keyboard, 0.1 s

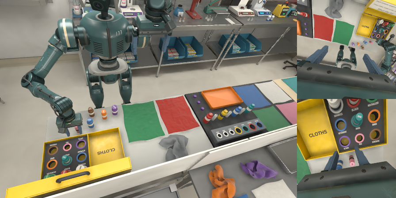R -303 810 380, 5 99 -16, -96 0 -29, 51. L 48 342 521, 0 100 0, -95 0 -30, 110. Base. Camera 961, 10 77 63, 99 -13 0

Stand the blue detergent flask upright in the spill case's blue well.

R> d6 r1 w20
